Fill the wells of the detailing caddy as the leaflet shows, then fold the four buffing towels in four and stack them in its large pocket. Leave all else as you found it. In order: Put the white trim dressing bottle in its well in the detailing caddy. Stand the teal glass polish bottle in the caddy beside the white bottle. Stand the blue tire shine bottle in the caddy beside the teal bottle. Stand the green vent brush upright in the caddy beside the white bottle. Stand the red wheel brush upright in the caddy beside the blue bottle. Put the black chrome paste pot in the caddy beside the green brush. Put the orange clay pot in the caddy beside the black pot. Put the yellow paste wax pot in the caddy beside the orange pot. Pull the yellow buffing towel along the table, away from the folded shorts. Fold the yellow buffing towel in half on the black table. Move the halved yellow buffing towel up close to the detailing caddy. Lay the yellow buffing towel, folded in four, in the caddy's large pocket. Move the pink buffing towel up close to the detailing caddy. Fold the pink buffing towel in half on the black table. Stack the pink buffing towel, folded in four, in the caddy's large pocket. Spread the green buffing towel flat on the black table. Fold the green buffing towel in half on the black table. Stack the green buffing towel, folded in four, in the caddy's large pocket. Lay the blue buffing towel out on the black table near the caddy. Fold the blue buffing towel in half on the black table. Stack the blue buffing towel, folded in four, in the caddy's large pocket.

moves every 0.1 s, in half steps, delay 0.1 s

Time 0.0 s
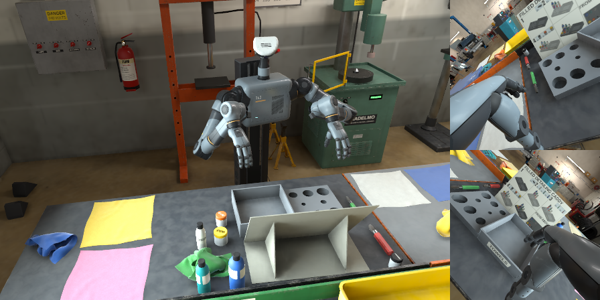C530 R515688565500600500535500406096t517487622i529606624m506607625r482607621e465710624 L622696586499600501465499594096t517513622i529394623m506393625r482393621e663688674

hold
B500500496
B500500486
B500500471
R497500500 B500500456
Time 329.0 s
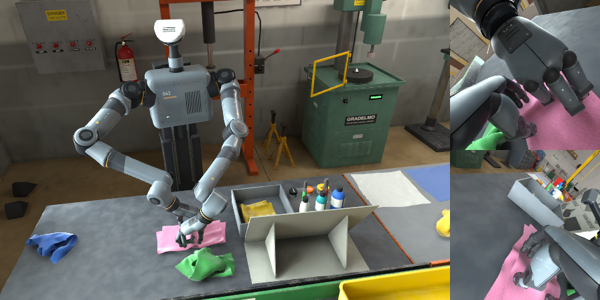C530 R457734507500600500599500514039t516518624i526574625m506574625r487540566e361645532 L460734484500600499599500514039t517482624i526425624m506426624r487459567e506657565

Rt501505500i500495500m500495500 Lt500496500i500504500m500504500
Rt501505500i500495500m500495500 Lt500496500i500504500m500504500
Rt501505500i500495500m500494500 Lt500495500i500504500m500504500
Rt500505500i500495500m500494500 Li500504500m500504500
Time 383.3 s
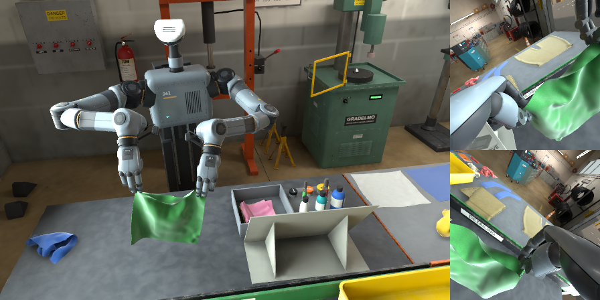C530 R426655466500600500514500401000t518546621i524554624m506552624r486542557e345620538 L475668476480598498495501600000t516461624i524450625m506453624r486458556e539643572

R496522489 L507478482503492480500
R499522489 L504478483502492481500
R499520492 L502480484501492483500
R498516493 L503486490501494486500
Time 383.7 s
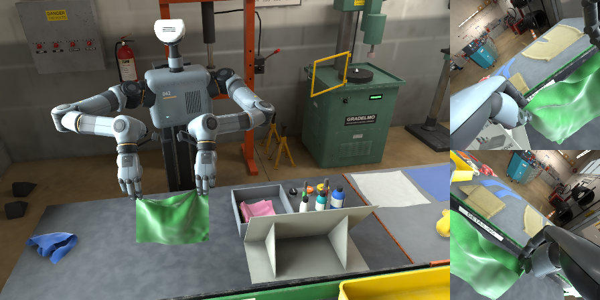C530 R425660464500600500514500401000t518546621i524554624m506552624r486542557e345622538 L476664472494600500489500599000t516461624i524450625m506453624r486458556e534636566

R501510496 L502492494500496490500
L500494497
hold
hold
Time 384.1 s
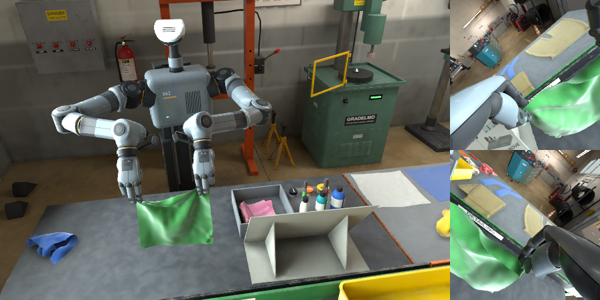C530 R425662463500600500514500401000t518546621i524554624m506552624r486542557e345623537 L477662470500600500487500599000t516461624i524450625m506453624r486458556e531633564

hold
L500500500
hold
hold
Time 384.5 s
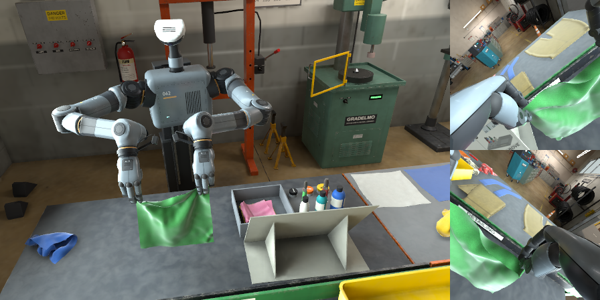C530 R425662463500600500514500401000t518546621i524554624m506552624r486542557e345623538 L477662470500600500487500599000t516461624i524450625m506453624r486458556e531633564

hold
hold
hold
hold
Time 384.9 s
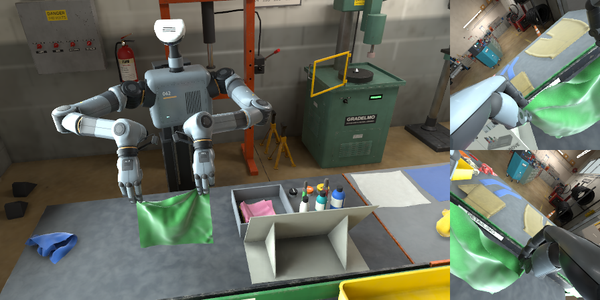C530 R425662463500600500514500401000t518546621i524554624m506552624r486542557e345623538 L477662470500600500487500599000t516461624i524450625m506453624r486458556e531633564

hold
hold
hold
hold
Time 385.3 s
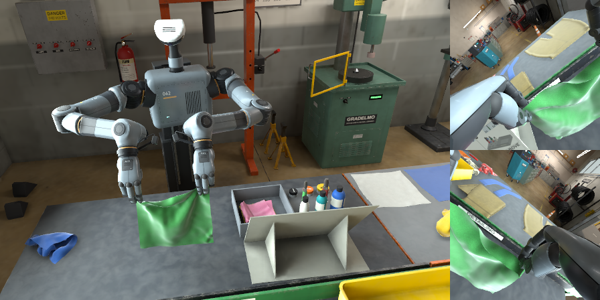C530 R425662463500600500514500401000t518546621i524554624m506552624r486542557e345623538 L477662470500600500487500599000t516461624i524450625m506453624r486458556e531633564

hold
hold
hold
hold
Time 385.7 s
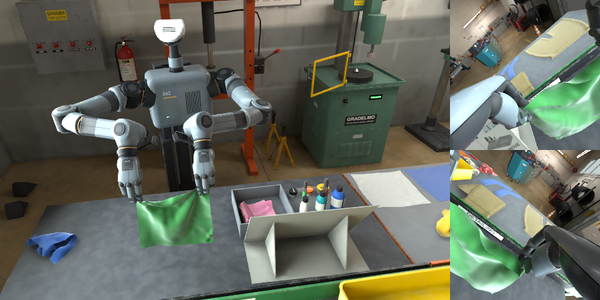C530 R425662463500600500514500401000t518546621i524554624m506552624r486542557e345623538 L477662470500600500487500599000t516461624i524450625m506453624r486458556e531633564

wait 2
R498502496 L501502496
R497504490498500499500 L502504491497500500500
R495508483496500499500 L502508484496500499500
R495510478493500499500 L505510478494500498500
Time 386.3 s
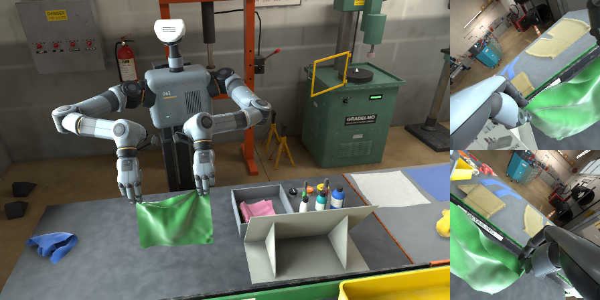C530 R425662462500600499514499401000t518546621i524554624m506552624r486542557e345623537 L477662469500600499487501599000t516461624i524450625m506453624r486458556e531634564

R496512473491500498500 L504512475493500499500
R495514471493500499500 L504512473492500501500
R494512472493500499500 L506512474491500498500e494502498
R496512476493500499500 L503512477491500498500e494498495
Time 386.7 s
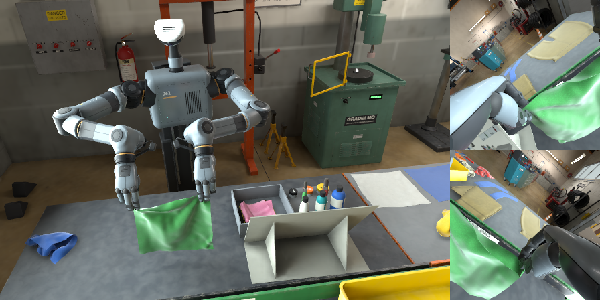C530 R424665456501600494514494401000t518546621i524554624m506552624r486542557e346625537 L478665464501600494487506599000t516461624i524450625m506453624r486458556e529635563

R497508482494500498500 L502508481
R497504488496500499500 L502504488497500500500
L502502497497500500500
hold
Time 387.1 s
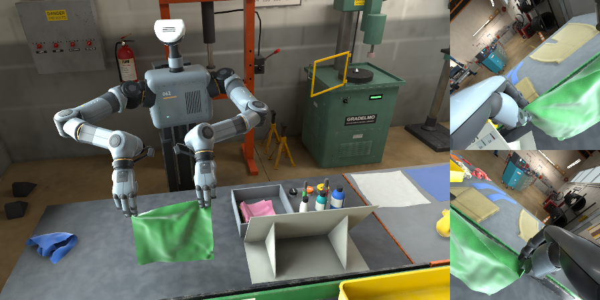C530 R423667452502599490514490401000t518546621i524554624m506552624r486542557e347627537 L478667459501600490487510599000t516461624i524450625m506453624r486458556e528634562

hold
L500498500
hold
hold
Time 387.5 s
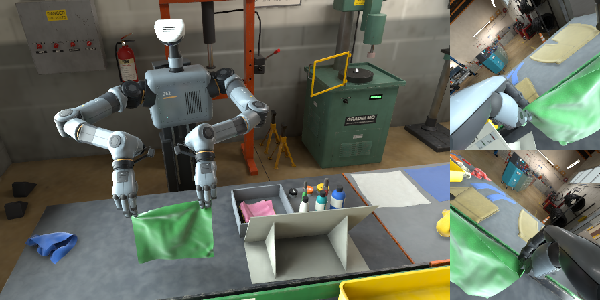C530 R423667452502599490514490401000t518546621i524554624m506552624r486542557e347627537 L479667459501599489487511599000t516461624i524450625m506453624r486458556e528635562

hold
L499498502
hold
hold
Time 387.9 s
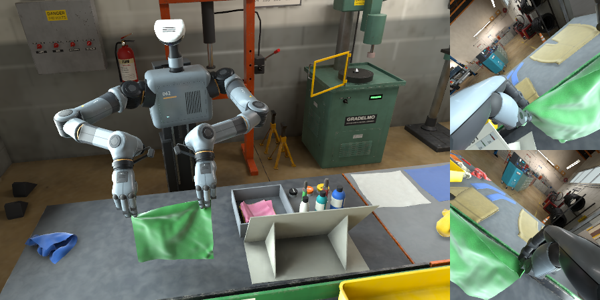C530 R423667452502599490514490401000t518546621i524554624m506552624r486542557e347627537 L478667459501599489487511599000t516461624i524450625m506453624r486458556e528635562

L500500500
hold
hold
hold
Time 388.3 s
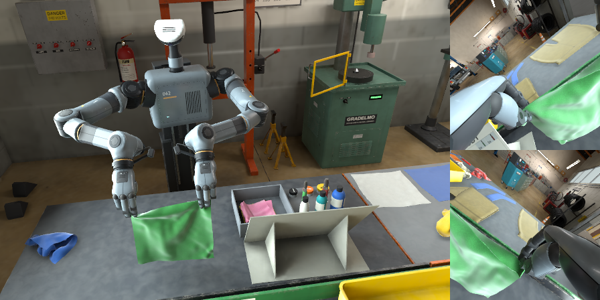C530 R423667452502599490514490401000t518546621i524554624m506552624r486542557e347627537 L478667459501599489487511599000t516461624i524450625m506453624r486458556e528635562

hold
hold
hold
hold
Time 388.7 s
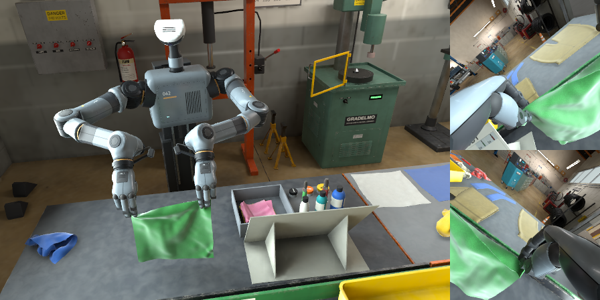C530 R423667452502599490514490401000t518546621i524554624m506552624r486542557e347627537 L478667459501599489487511599000t516461624i524450625m506453624r486458556e528635562

hold
hold
hold
hold
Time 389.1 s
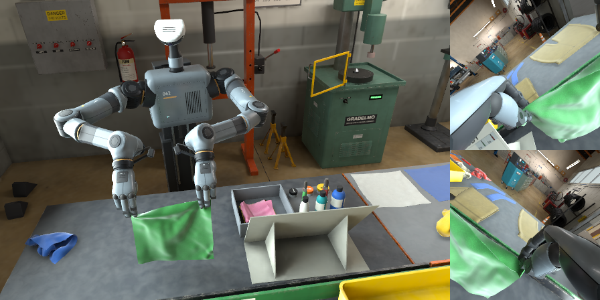C530 R423667452502599490514490401000t518546621i524554624m506552624r486542557e347627537 L478667459501599489487511599000t516461624i524450625m506453624r486458556e528635562

hold
hold
hold
hold
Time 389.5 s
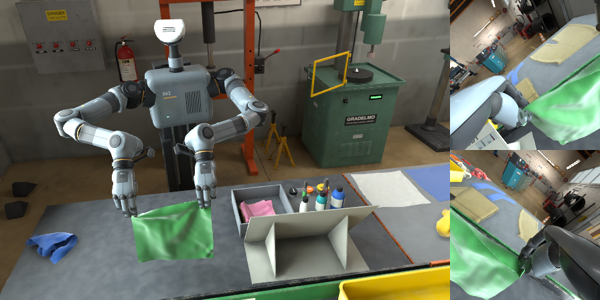C530 R423667452502599490514490401000t518546621i524554624m506552624r486542557e347627537 L478667459501599489487511599000t516461624i524450625m506453624r486458556e528635562

hold
hold
hold
hold
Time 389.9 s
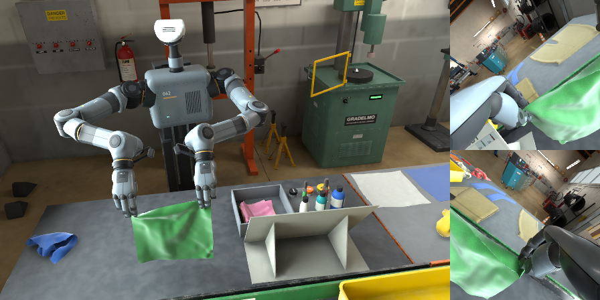C530 R423667452502599490514490401000t518546621i524554624m506552624r486542557e347627537 L478667459501599489487511599000t516461624i524450625m506453624r486458556e528635562

hold
R499500502
R499506502497500500500 L500506503498500499500
R498512506496500499500e493498505 L498512506496500499500
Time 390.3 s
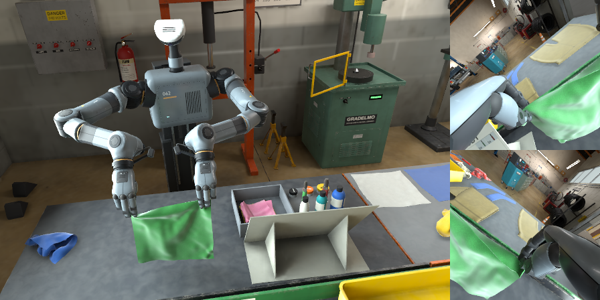C530 R423667452502599490514489402000t518546621i524554624m506552624r486542557e346627537 L478667459501599489487511599000t516461624i524450625m506453624r486458556e528635562

R497524513493500499500 L498524512493500499500
R498534519490500500500 L497534520491500498500
R498540532488500498500 L497538533488500498500
R495538542487500497500 L495538542488500498500
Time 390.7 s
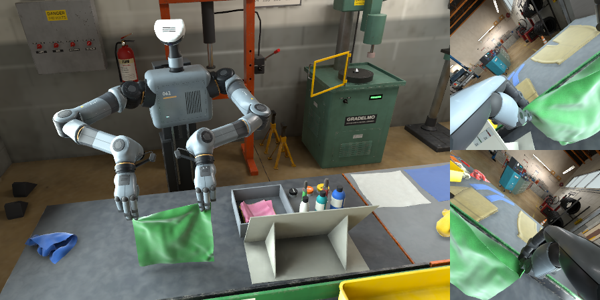C530 R423673455502599483514483402000t518547621i524554624m506552624r486542557e344628539 L478673462503599484487517598000t516461624i524450625m506453624r486458556e530639565

R493536551487500497500 L493536551488500498500
R492534555488500498500 L492534555488500498500
R491536557488500498500 L492536555488500498500e527530534
R492542555488500498500 L492540555488500498500e524530534
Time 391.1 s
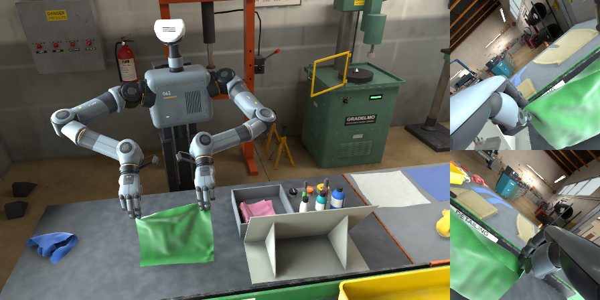C530 R421681466504596474513474404000t518547621i524554624m506552624r486542557e338631546 L476681473504597474487526596000t516461624i524450625m506454624r486458556e537647572

R493548553491500498500 L492546555488500498500e520534536
R493552553491500498500 L493550553488498498500e514536537
R492552552490500500500 L493550551490500500500
R492550552488500498500 L492552552491500498500
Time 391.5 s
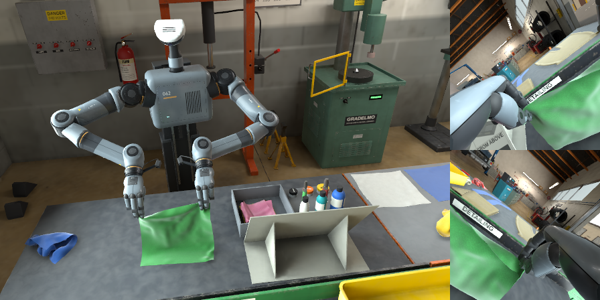C530 R420691477505594466513466407000t518546621i524554624m506552624r486542557e333635552 L475691485505594466487535593000t516461624i524450625m506454624r486458556e541654580

R492552552488500498500e488520524 L492552555490500497500
R493552553490500500500 L493550553488500498500
R493552553491500498500 L492550552490500500500
R493552553491500498500 L494552552491500498500e504526534
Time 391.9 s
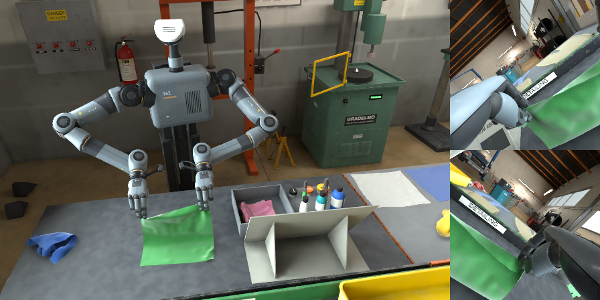C530 R418702489506591458512458410000t518546621i524554624m506552624r486542557e331640558 L473702496506591458488542590000t515462624i524451624m506454624r486458556e543662588

R493550548490500500500 L495550547491500498500e502522530
R494550546491498498500 L495548545491500498500e500522528
R493546541493500499500 L493546541493500499500e497522526
R494544539494500501500 L494546539494500501500e496520525
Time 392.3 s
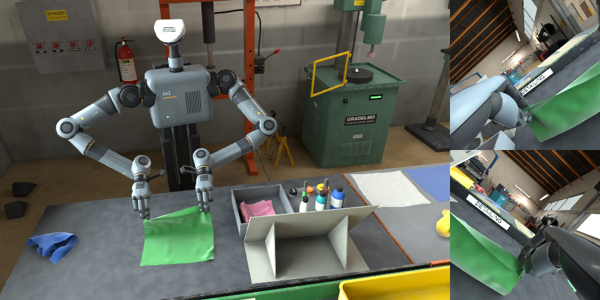C530 R417713499507588452512452413000t518547621i524555624m506552624r486542557e330646563 L472712507507588452488548587000t515461624i524451625m506453624r486458556e543667596

R496542537496500499500 L496544537494500501500e496518525
R494544539496500499500 L496542537493500499500e495516522
R494542536494500498500 L496542537494500498500
R494538536496500499500 L494536536496500499500
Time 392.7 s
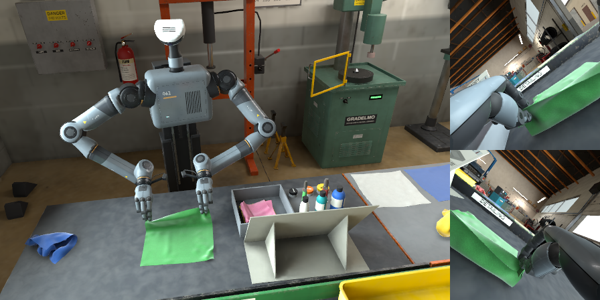C530 R416722508507585448512448415000t518547621i524555624m506552624r486542557e331652568 L471721515507585448488553584000t515461624i524450625m506453624r486458556e543671601

R495532535497500500500 L495530535
R494524533497500500500 L497524533498500499500
R496516530 L496518530
R496510527 L496512527
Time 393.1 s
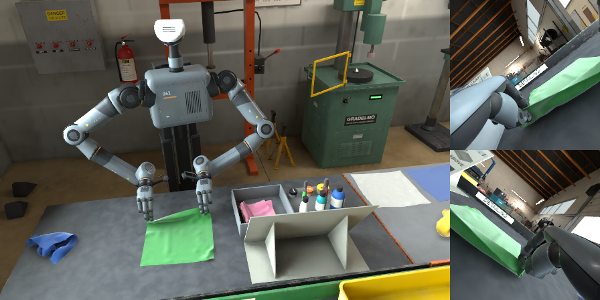C530 R414728515508584446511445417000t518547621i524555624m506552624r486542557e331656571 L470728523508584446489555583000t515461624i524450625m506453624r486458556e542674605

R497506520 L498506519
R497504513 L498504512
hold
hold
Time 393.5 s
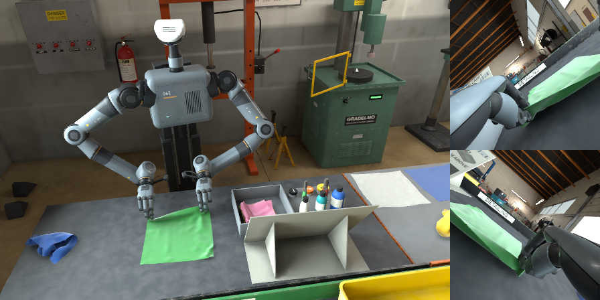C530 R414729519507584446511446417000t518547621i524555624m506552624r486542557e331657574 L469729526508584446489554583000t515461624i524451625m506453624r486458556e542675608

R500500500
hold
Ri499488495 Lt505472488m500512493
Rt501506497i500496498m500499498r500500502 L500498503t504484493i500504498m500502497r500500502
R500498503t499485502i501512501m500514501r500498506 L499498504t502506499i502483502m500483500r500502506
R499498507t499470503i502517501m500521501r500499506 L499498507t502522500i502475501m500476501r500501507
R499498507t499467502i502520500m500524501r500499505 L499498507t502525500i502476500m500472500r500500507
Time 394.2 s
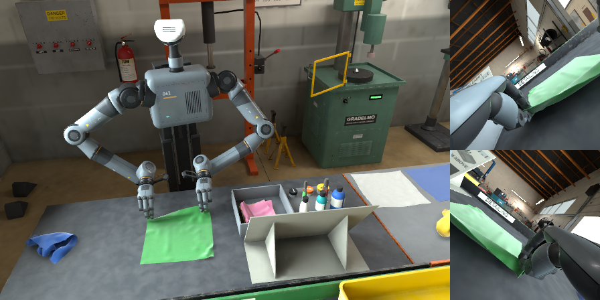C530 R414729519507584446511446417001t518542621i525560625m506559624r487541560e331657574 L469729527508584446489554583001t516462623i524444625m506445624r487459560e542676608

R499496507t500479501i501515500r500499505 L499496507i502483498r500501505e502496497
R498496509t500492500m500507500r500499504 L499496507t500508500i501492499m500491500r500501504
R498494509i500503500 L498494509m500498500r500501502
R498490509 L498490512
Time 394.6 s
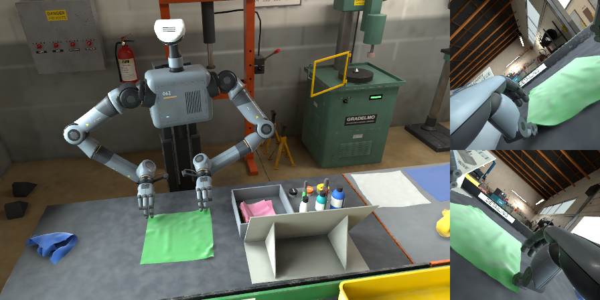C530 R414728521507584446511446417046t517515624i526578625m506578624r487540566e330657574 L469728529508584446489554583046t517485623i526422624m506421625r487460566e542675608

R497482510 L500482510
R498476509e492482494 L501476508
R499470504 L502470504
R500468497504500501500 L504470498504500501500
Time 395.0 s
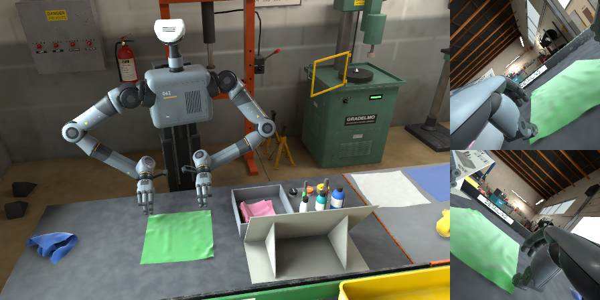C530 R413724523508584446511446417046t517515624i526578625m506578625r487540566e329654574 L469724531508584446489554583046t517485624i526422625m506422624r487460567e543674609

R501472483512500502500 L505470484512500502500
R506472467517500504500 L506472467517500504500e509484476
R510472459520500503500 L507474459520500503500e507482469
R509474456522500502500 L508474458522500502500e504482470
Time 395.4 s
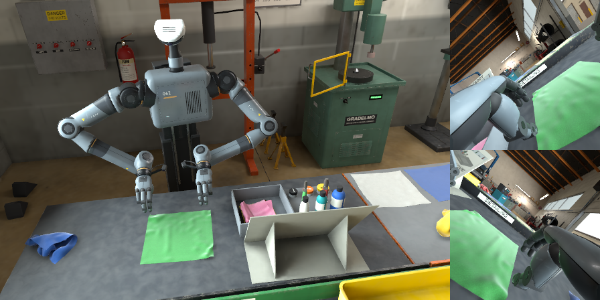C530 R414718519506589455512454412046t517515624i526578625m506578625r487540566e327649572 L470718526506589455488546588046t517485624i526422625m506422624r487460567e545672607

R508474458522500502500 L508474458522500502500e502482468
R507472462520500503500 L506474461520500503500e501480467
R508476468517500504500 L505476468517500504500
R506482474514500501500 L506480474514500501500
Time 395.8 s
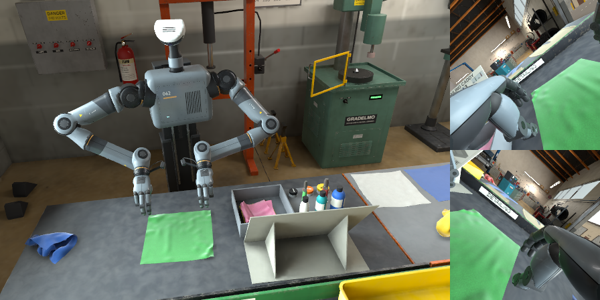C530 R415712510504595470513469406046t517515624i526578625m506578625r487540566e327642566 L471712518504595469487531594046t517485624i526422625m506422624r487460567e546668600

R504490485507500501500 L504490485
L501496496503500500500
hold
hold
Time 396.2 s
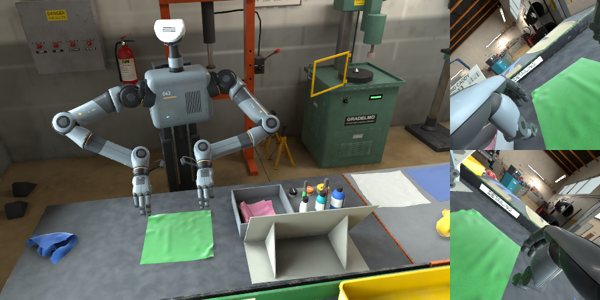C530 R416711508504597474513474404046t517515624i526578625m506578625r487540566e328640563 L472711515504597475487526596046t517485624i526422625m506422624r487460567e546666597

hold
hold
L500502500
R500500497 L503502500
hold
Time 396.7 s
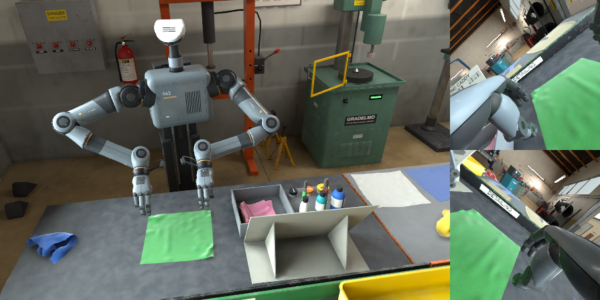C530 R416711508504597474513474404046t517515624i526578625m506578625r487540566e328640564 L472711515504597475487526596046t517485624i526422625m506422624r487460567e546666597

R500500500
hold
hold
R501504496504502501500 L499506494502500501500
R502510488507502501500 L500512487504500501500
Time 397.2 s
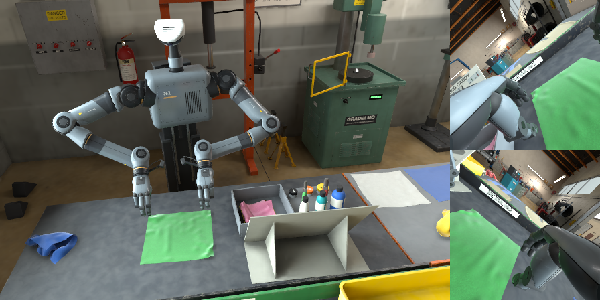C530 R416711507504597475513474404046t517515624i526578625m506578625r487540566e328640563 L472711515504597475487526596046t517485624i526422625m506422624r487460567e546666597

R503520480512502502500 L503518477512502502500
R503530474516504502500 L503524467516504502500
R502534468519504502500 L503530461516504502500
R503534467520504501500 L503534461517504501500
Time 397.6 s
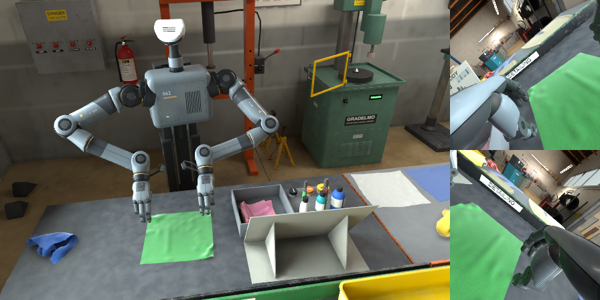C530 R416716503502599484511484402046t517515624i526578625m506578625r487540566e330643561 L473716510502599484488517598046t517485624i526422625m506422624r487460567e544665594

R504532470517504501500 L502532463519506502500e485488468
R503532474516504502500 L503532464516504502500e485488468
R502534481512504502500 L502534471513502503500
R502534488507502501500 L503534480509502502500
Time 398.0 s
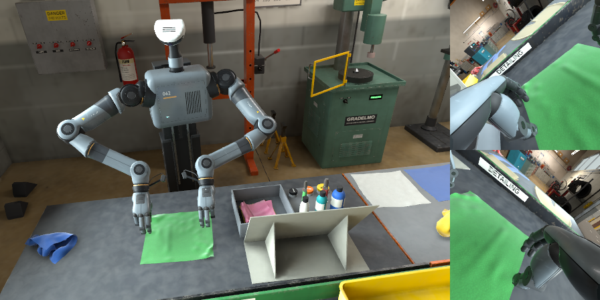C530 R417724497500600497508497400046t517515624i526578625m506578625r487540566e335646556 L473723502501600496491504600046t517485624i526422625m506422624r487460567e541663587

R501530496e511510493 L500532490504502501500
R498528499 L500532497
R500526500500500500500 L500530500
R500524500 L500526500500500500500
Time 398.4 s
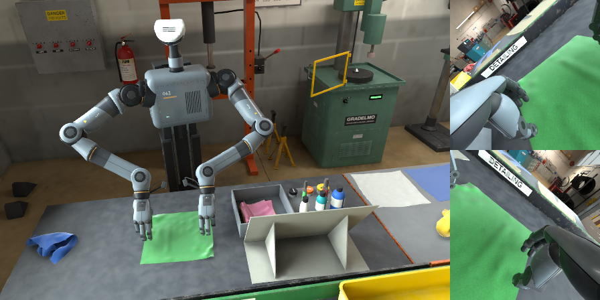C530 R417731496500600500508500400046t517515624i526578625m506578625r487540566e337649555 L473731500500600500492500600046t517485624i526422625m506422624r487460567e538665586

R500518500 L500520500
R499514502 L500516500
R499508502 L500510500
R499506502 L500506503
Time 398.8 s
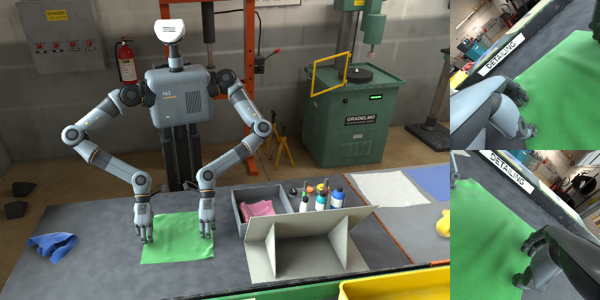C530 R417734496500600500508500400046t517515624i526578625m506578625r487540566e338652555 L473734500500600500492500600047t517485624i526422625m506422624r487460567e536666586

hold
hold
hold
Rt500505500i500495500m500495500 Lt500494500i500505500m500505500
hold
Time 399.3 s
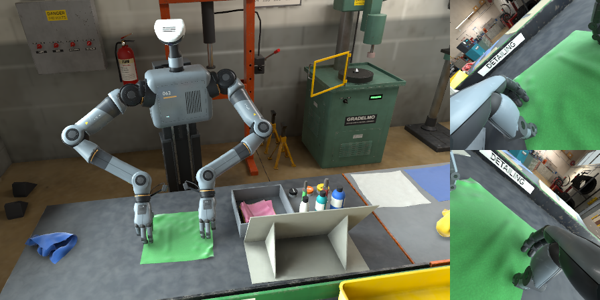C530 R417734496500600500508500400045t517516624i526578625m506578625r487540566e338652555 L473734500500600500492500600046t517484624i526422625m506422624r487460567e536667586

Rt500505500i499495500m500495500 Li500505500
R498508499t500505500i499495500m500495500 Lt500495500i500505500m500505500
Ri499495500m500495500 Lt500496500i500505500
Rt500504500i499494500m500495500 Lt500496500i500505500m500505500
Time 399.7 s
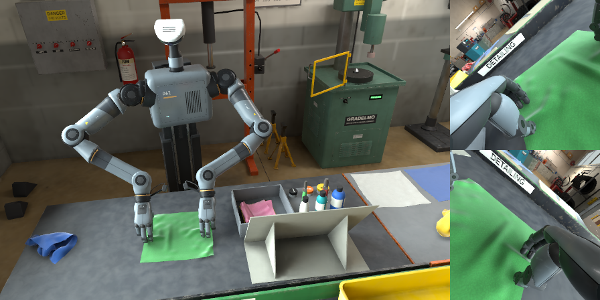C530 R417734496500600500508500400035t516519624i526571625m506571624r487540566e338652555 L473734500500600500492500600034t516479624i526429625m506428624r487460567e536667586

Rt500505500i499494500m500495500 Lt501495500i500505500m500505500
Ri499494500m500495500 Lt501495500i500505500
Rt501505500i499494500m500495500 Lt501495500i500505500m500505500
Rt501506500i499494500m500495500 Lt500495500i500505500m500505500
